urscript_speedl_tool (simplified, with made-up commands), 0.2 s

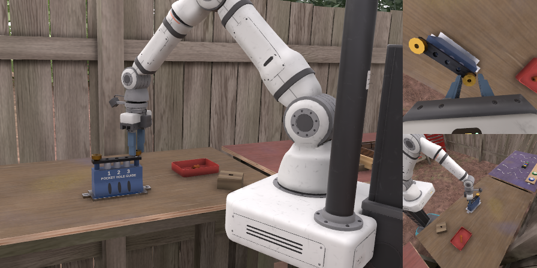R -193 334 1256, 0 100 -1, 40 0 92, 37. Base. Camera 469, 1 21 98, 100 -3 0

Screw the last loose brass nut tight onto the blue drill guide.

speedl(in_tool([0.006, 0.000, 0.001, -0.01, -0.01, -1.44]), a=5)
rq_move(169)
set_base([0.000, 0.000, 0.00])
